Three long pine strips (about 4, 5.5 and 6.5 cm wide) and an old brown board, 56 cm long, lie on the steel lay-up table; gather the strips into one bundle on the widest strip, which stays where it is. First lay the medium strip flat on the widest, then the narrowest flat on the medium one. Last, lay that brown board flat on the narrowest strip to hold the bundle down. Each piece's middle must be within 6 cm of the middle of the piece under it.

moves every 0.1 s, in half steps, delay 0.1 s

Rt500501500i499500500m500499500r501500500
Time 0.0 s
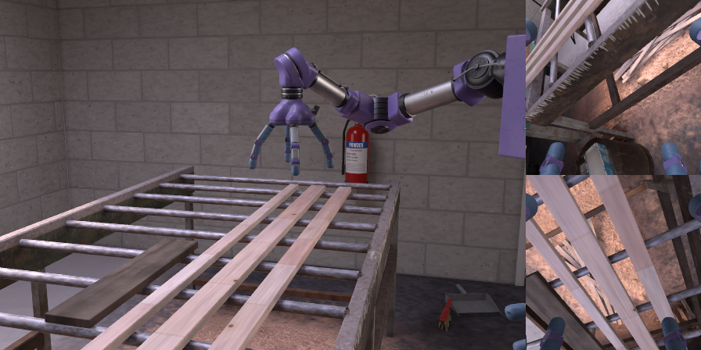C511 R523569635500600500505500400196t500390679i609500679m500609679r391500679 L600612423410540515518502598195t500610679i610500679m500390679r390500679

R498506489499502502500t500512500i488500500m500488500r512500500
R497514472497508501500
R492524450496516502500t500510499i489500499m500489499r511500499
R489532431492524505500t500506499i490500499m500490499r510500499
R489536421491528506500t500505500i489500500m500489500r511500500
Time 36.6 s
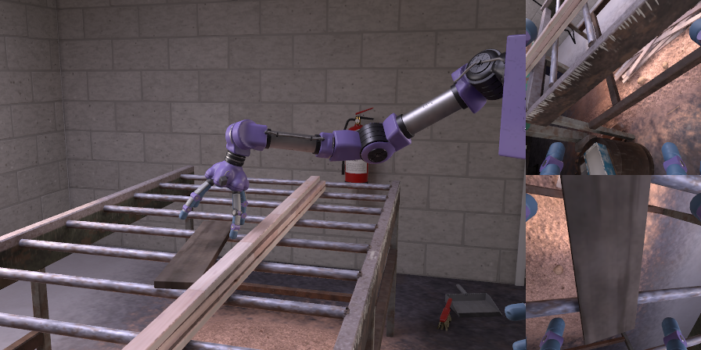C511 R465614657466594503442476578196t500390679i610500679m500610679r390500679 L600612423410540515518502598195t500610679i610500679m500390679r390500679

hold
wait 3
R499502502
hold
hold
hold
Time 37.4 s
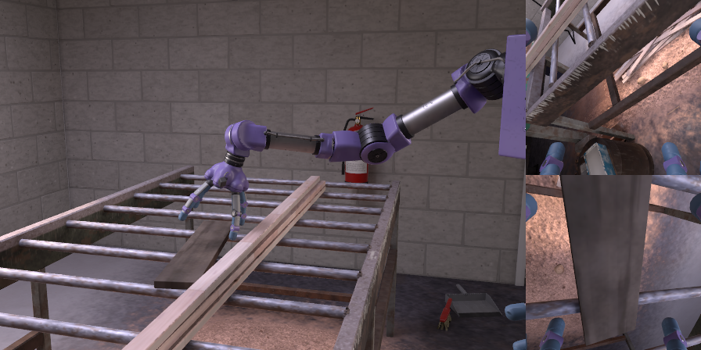C511 R465614657466594504442476578196t500390679i610500679m500610679r390500679 L600612423410540515518502598195t500610679i610500679m500390679r390500679

R500522500
R497544501
R490558501
R486558500t500506500i494500500m500494500r506500500
R484556502t500512500i487500500m500488500r512500500
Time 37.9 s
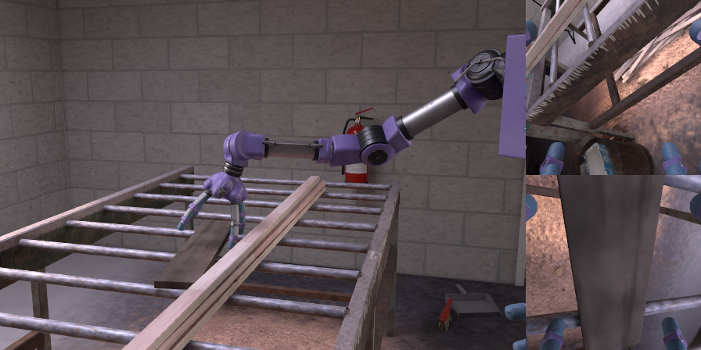C511 R463623657466594503442476578196t500390679i610500679m500610679r390500679 L600612423410540515518502598195t500610679i610500679m500390679r390500679

R484550502t500511500i488500500m500488500r512500500
R484542502t500504500i499500500m500499500r501500500
R487536501500500500500t500502501i494500502m500493502r507500502
R497520501496504495500t500498500i499500500m500499500r501500500
R511506498491508492500t500498500i498500500m500498500r502500500
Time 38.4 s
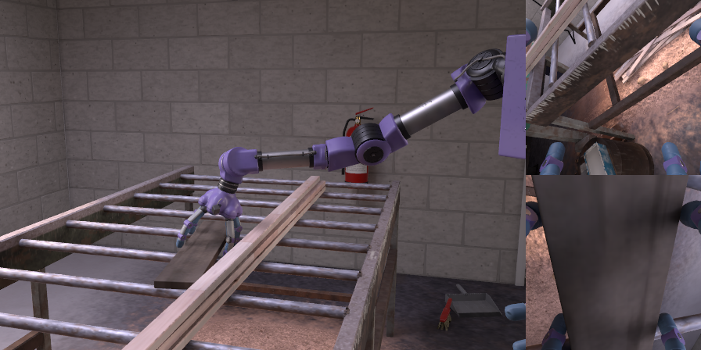C511 R460635657467594503442477578175t500402680i597500680m500597680r403500680 L600612423410540515518502598195t500610679i610500679m500390679r390500679

R519500496484510488500t500505501i491500501m500490501r509500501
R524502496480510487500t500499499i504500499m499503499r496500499
R522504492475510487500m497504500
R522504492475512487500t500504499i498500499m497502500r502500499
R521504490475512487500t500513500i490500500m496498501r510500500
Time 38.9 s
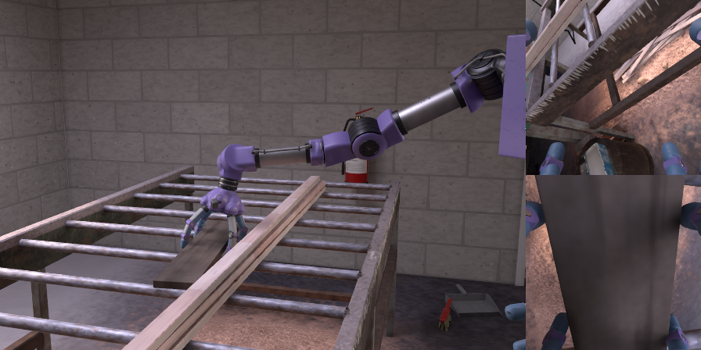C511 R464635655476597490447496584184t500401679i598500679m504604678r402500679 L600612423410540515518502598195t500610679i610500679m500390679r390500679

R522506488476510489500t500513500i489500500m496497501r511500500
R513502491t500504500i489500500r511500500
Rt500494500i501500500r511500500
R501500498r511500500
Rr511500500
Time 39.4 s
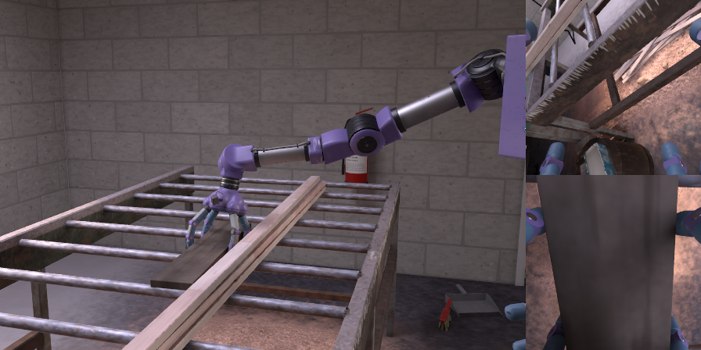C511 R468636653481596480451508587177t500407679i588501679m501604678r420500679 L600612423410540515518502598195t500610679i610500679m500390679r390500679

Rt500505501i492500501m499490503r504500500
Rt500516501i478500500m499477504r513500499
Rt500524501i467500499m499465504r524500497
Rt500525501i469498498m499469503r525500497
Ri471495498m497479502r519501498
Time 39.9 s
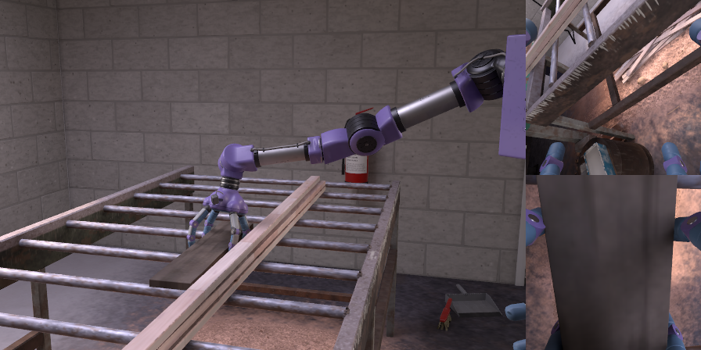C511 R468636653481596479451509586160t500409679i582503680m503589681r432499678 L600612423410540515518502598195t500610679i610500679m500390679r390500679

R500500500t500523500i472491497m494486501r517504498
Ri471489497m493487501
Ri471487497
Ri471485497r515505499
R500500500498502499500t500521500i471484497
Rt500521501i471482497m493487502r515506499
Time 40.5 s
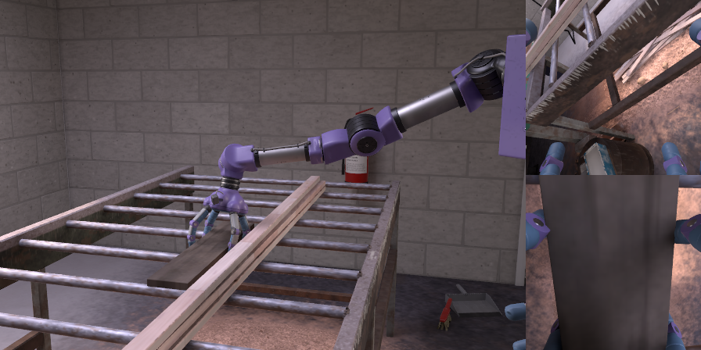C511 R468636653481596479451509587153t500411679i580505680m504583681r435497677 L600612423410540515518502598195t500610679i610500679m500390679r390500679

Rt500520501i472481497
R500500500i472480497
Ri472479497m492487501
hold
hold
Ri472479496m491489501r516507499
R501500498
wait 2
R501480498
R501458498
R499428502t501521501m490489501r516508499
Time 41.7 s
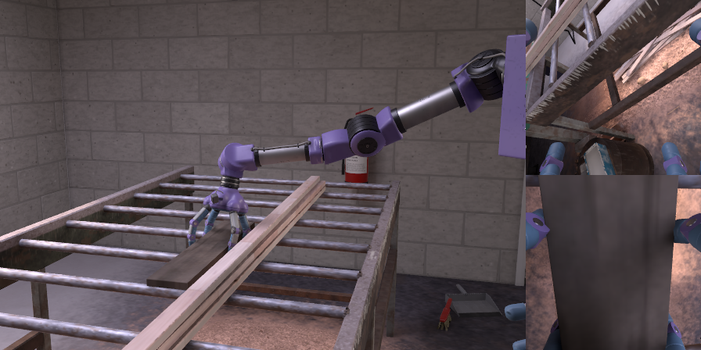C511 R468634653482596480452509587153t500410679i580504680m503583681r434496678 L600612423410540515518502598195t500610679i610500679m500390679r390500679

R499404502
R499398502
R500404500
R500426500
R500446500
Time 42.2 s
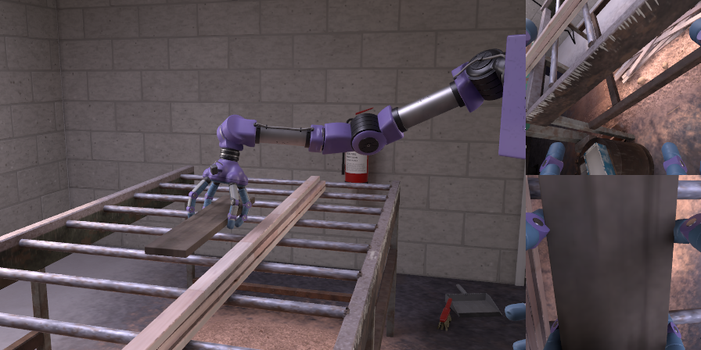C511 R468612653481596480452508587153t500410679i580504680m503583681r434497678 L600612423410540515518502598195t500610679i610500679m500390679r390500679

R500470500
Rt501521501m489490501
hold
hold
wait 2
R497494501494500501500
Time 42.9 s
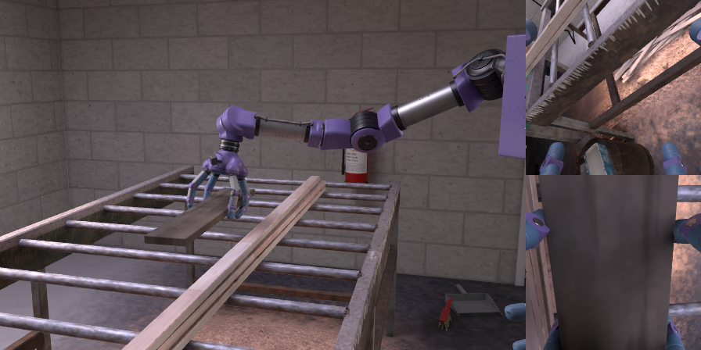C511 R468607653482596480452509587153t500410679i580505680m502583681r434496678 L600612423410540515518502598195t500610679i610500679m500390679r390500679

hold
Rt501521501m490489501r516509500
Rt501521501
Rt501521501r517509499
R500496500496500502500t501521501
R503496492t501521501r518509498
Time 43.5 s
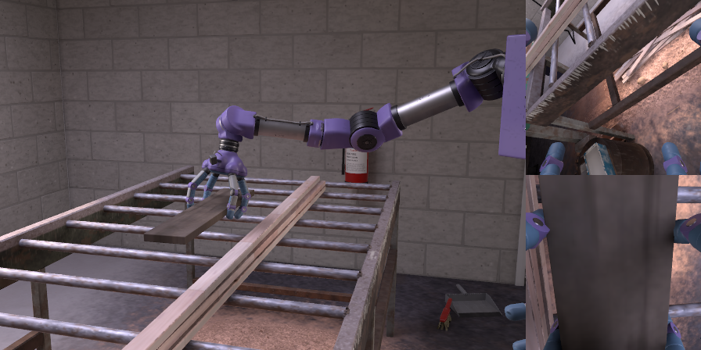C511 R468607653482596479452510587153t500410679i580505680m502583681r433497679 L600612423410540515518502598195t500610679i610500679m500390679r390500679

R508496477t501521501
R512498455t501521501
R515498436t501521501r517510499
R518498424t501521501
R520496413t501521501
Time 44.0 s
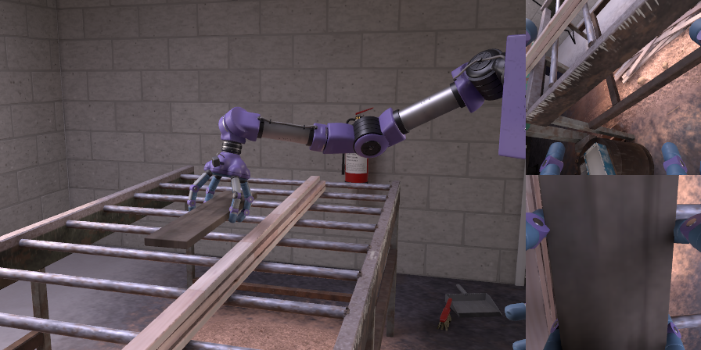C511 R470607642481596479452510587153t500410679i580505680m502583681r433497679 L600612423410540515518502598195t500610679i610500679m500390679r390500679

R522496410t501521501
R522496407t502521501
R523498408t502521501
R523498408t502521501
R522496407t502521501
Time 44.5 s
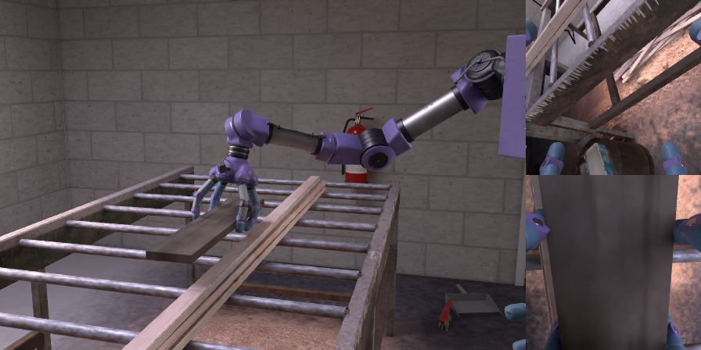C511 R477607619481596479452509587153t500410679i580505680m502583681r433497679 L600612423410540515518502598195t500610679i610500679m500390679r390500679

R522496407t502521501
R522498407t502521501
R522500410t502521501
R518510424t502521501r518511499
R513530447t502521501
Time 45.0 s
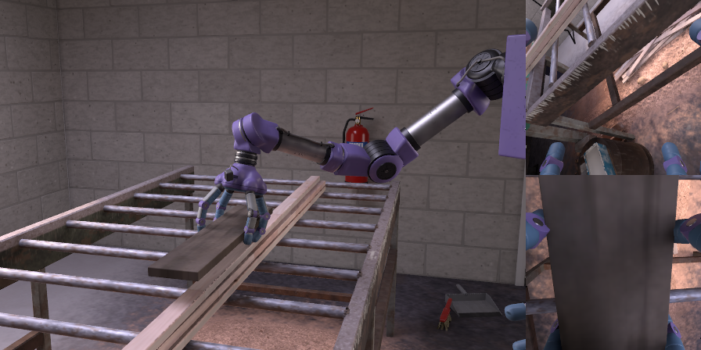C511 R482608594481596479452509587153t500410679i580505680m502583681r433497679 L600612423410540515518502598195t500610679i610500679m500390679r390500679

R507544474t502521501
R503544492t502521501
R501534498t502521501
R502526501t502521501
R502516501t502521501
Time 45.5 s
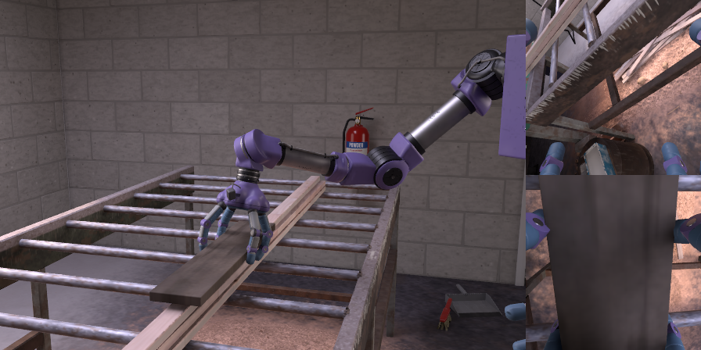C511 R484619589481596479452510587153t500410679i580505680m502583681r433497679 L600612423410540515518502598195t500610679i610500679m500390679r390500679

R500506500t502521501
R500502500t502521501
Rt502521501
Rt502521501
Rt502521501
Rt502521501
R500504500500500500500t502515502i477488499m496491501r514507499
Rt501505501i493496500m497497500r505503500
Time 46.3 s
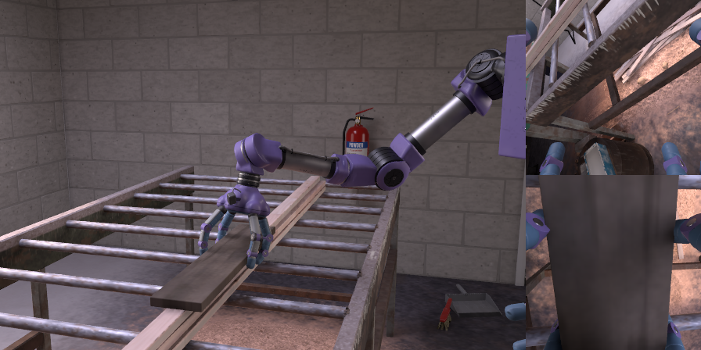C511 R484621589481596479452509587153t500410679i580505680m503583681r433497679 L600612423410540515518502598195t500610679i610500679m500390679r390500679

Rt500499500i501500500m500501500r499500500
Rt500497499i503499500m499503500r497500500
Rt500495499i505499500m499505501r495501500
R500502500t500489499i515496499m497514500r470503499
Rt500478499i528495499m496521499r451505497
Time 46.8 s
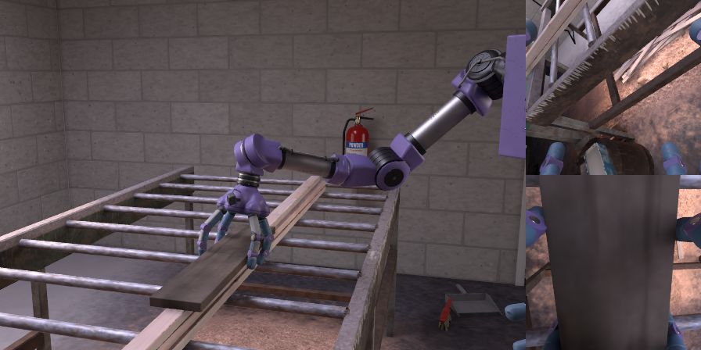C511 R484621589481596479451509587164t500406679i585505680m504589681r428496679 L600612423410540515518502598195t500610679i610500679m500390679r390500679

Rt500486500i522496499m495521497r462504497
Rt500495500m498513497r486502498
Rt500501501m500503499r503500501
hold
R501490503t500501500
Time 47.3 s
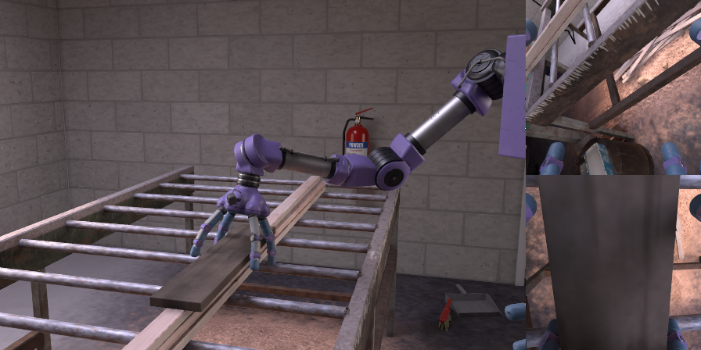C511 R484621589481596479452509587196t500389679i610500679m500611678r389500678 L600612423410540515518502598195t500610679i610500679m500390679r390500679

R506472506t500501500
R510448511
R514430516
R520420517
R529416518
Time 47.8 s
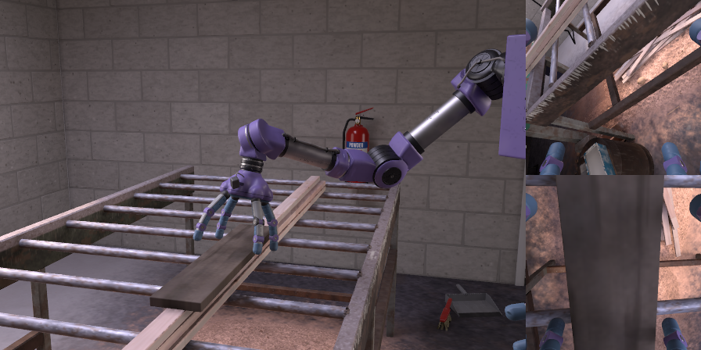C511 R486611591481596479452509587196t500390679i610500679m500610679r390500679 L600612423410540515518502598195t500610679i610500679m500390679r390500679

R541418517
R551426516
R552440515
R541456510
R526474505
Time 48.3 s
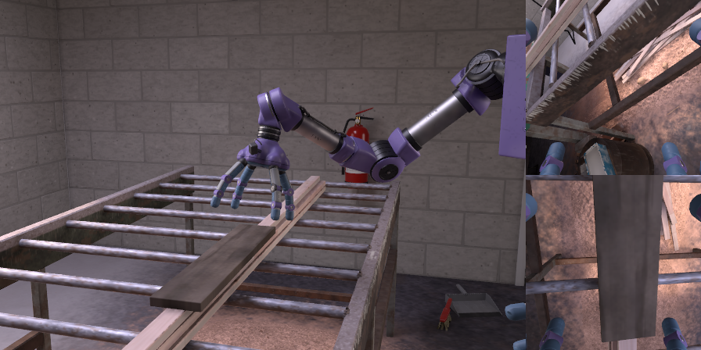C511 R498590596480596479452509587196t500390679i610500679m500610679r390500679 L600612423410540516518502598195t500610679i610500679m500390679r390500679

R511490502
hold
R500500500
hold
hold
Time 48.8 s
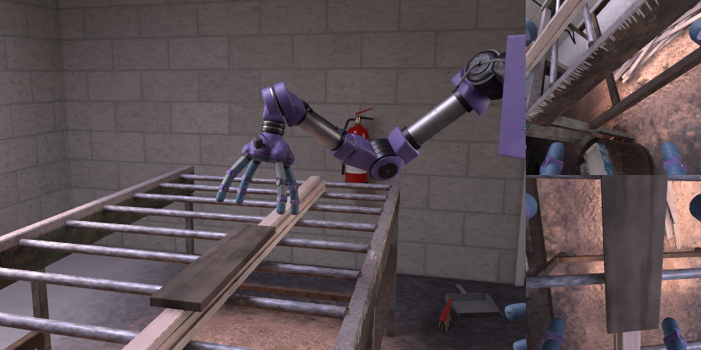C511 R500588596481596479452509587196t500390679i610500679m500610679r390500679 L600612423410540515518502598195t500610679i610500679m500390679r390500679

hold
hold
hold
hold
hold
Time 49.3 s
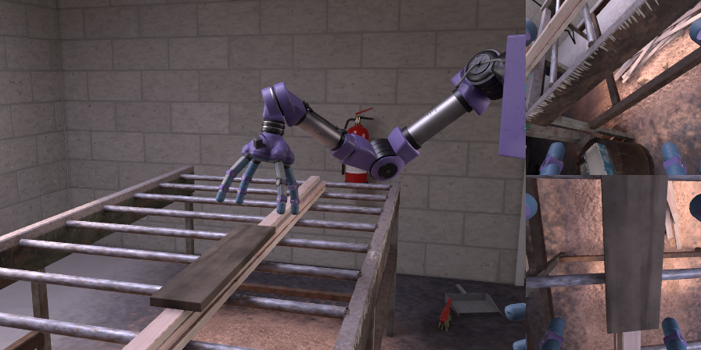C511 R500588596481596479452509587196t500390679i610500679m500610679r390500679 L600612423410540515518502598195t500610679i610500679m500390679r390500679

done
